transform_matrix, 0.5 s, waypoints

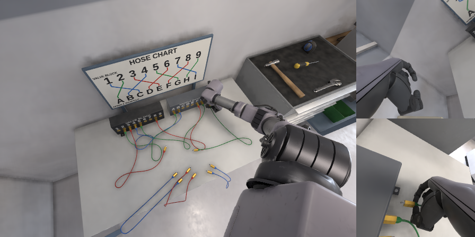R 293 -618 41, 33 25 -91, -78 -48 -41, 0, tips 14 36 108, 22 54 109, 5 45 63, -12 43 56, -28 41 51. L 406 311 296, 48 16 -86, -87 21 -45, 12, tips 16 -28 108, 23 -66 109, 5 -43 74, -11 -40 66, -27 -38 59. Base. Head -58 62. Camera 194 -55 896, 25 -40 -88, -85 -52 0
right matrix: 0.538 -0.776 0.329 0.293 -0.842 -0.477 0.251 -0.618 -0.038 -0.413 -0.910 0.041; gripper: 0.000; thumb: 0.014 0.036 0.108; index: 0.022 0.054 0.109; middle: 0.005 0.045 0.063; ring: -0.012 0.043 0.056; little: -0.028 0.041 0.051
left matrix: -0.111 -0.870 0.481 0.406 -0.965 0.209 0.155 0.311 -0.236 -0.447 -0.863 0.296; gripper: 0.012; thumb: 0.016 -0.028 0.108; index: 0.023 -0.066 0.109; middle: 0.005 -0.043 0.074; ring: -0.011 -0.040 0.066; little: -0.027 -0.038 0.059
base: 0.000 0.000 0.000
head: -1.018 1.083

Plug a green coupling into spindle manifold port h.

right matrix: 0.535 -0.778 0.330 0.298 -0.844 -0.477 0.245 -0.622 -0.033 -0.410 -0.912 0.040; thumb: 0.018 0.049 0.101; index: 0.021 0.041 0.101
left matrix: -0.112 -0.870 0.480 0.406 -0.966 0.210 0.154 0.311 -0.235 -0.446 -0.864 0.296
head: -1.017 1.083
